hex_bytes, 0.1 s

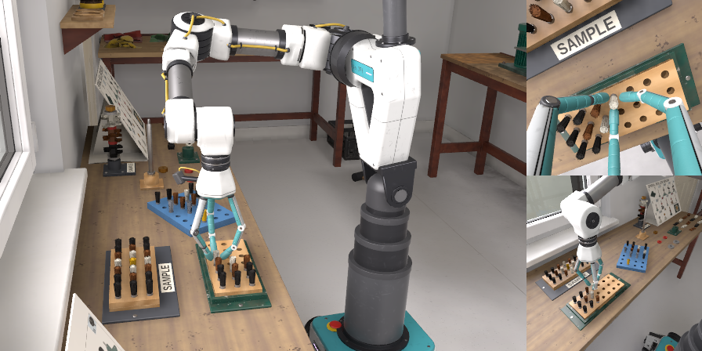R -88 646 1163, 0 100 0, 69 0 73, 18, tips 0 -15 198, 14 8 199, -14 8 199. Base. Camera 700, 1 37 93, 100 -2 0

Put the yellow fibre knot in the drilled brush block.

7FE7FD7CC800800800E10800800800800800800800800800800800800
